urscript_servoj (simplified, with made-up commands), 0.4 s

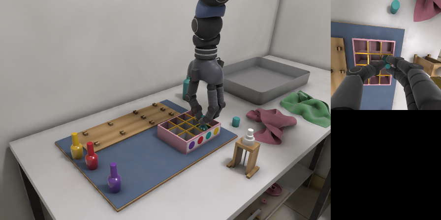R joints 117 18 -123 111 -61 19 -24, 675 -30 90, -7 -2 -100, -92 -38 7, 1, tips 0 -13 176, 15 10 178, -15 11 179. Torso joints 576. Camera 65 333 486, 82 -32 -48, -35 -93 3
servoj([2.0400, 0.3210, -2.1469, 1.9376, -1.0595, 0.3336, -0.4141])
rq_move(253)
set_thumb([0.000, -0.013, 0.176])
set_index([0.015, 0.010, 0.178])
set_middle([-0.015, 0.011, 0.179])
set_torso([0.576])

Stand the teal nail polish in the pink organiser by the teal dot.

servoj([2.0355, 0.3200, -2.1485, 1.9353, -1.0583, 0.3298, -0.4153])
rq_move(246)
set_thumb([0.000, -0.017, 0.176])
set_index([0.015, 0.016, 0.177])
set_middle([-0.015, 0.015, 0.177])
